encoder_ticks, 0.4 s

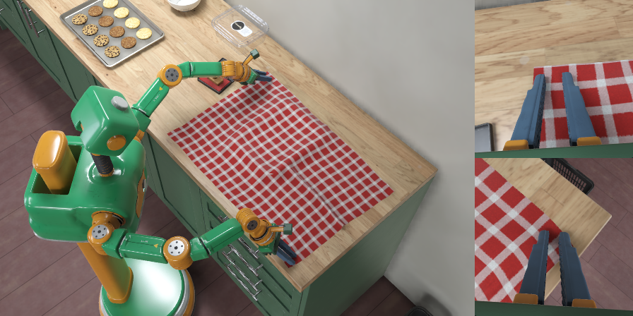R joints 96 16 -88 52 -112 71 48, 591 -142 927, 56 -8 -82, -16 -99 -1, 12. L joints -53 119 23 56 -89 33 45, 477 567 926, 54 51 -67, 68 -73 0, 20. Torso joints 714. Camera 519 -808 2439, -6 55 -83, 100 8 -2
3137,2229,1042,2634,769,2858,2594,12,1442,3403,2310,2689,1037,2419,2556,20,714

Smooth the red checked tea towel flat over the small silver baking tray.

3130,2230,1041,2628,768,2851,2589,12,1415,3409,2326,2662,1067,2422,2529,20,713
